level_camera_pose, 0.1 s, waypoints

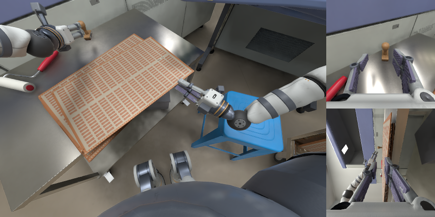R 74 355 250, -78 0 62, 0 100 0, 20. L -402 301 496, -19 38 90, 98 3 20, 65. Camera 972, 0 92 39, 100 0 0
R518589312422500562500600500020 L400575374481538590598503520065

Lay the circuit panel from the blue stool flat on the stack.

R512589318422500562500600500020 L405577380476531592597500525065
